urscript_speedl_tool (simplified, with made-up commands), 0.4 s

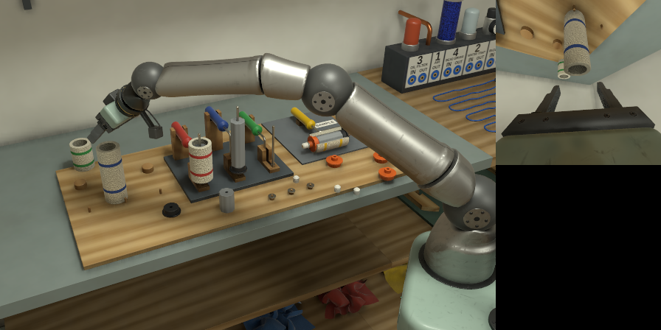R -342 617 1127, -60 71 36, -51 0 -86, 72. Base. Camera 825, -1 54 84, 100 1 0

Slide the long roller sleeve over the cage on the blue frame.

speedl(in_tool([0.007, -0.001, 0.010, 0.00, 0.00, 0.00]), a=5)
rq_move(89)
set_base([0.000, 0.000, 0.000])
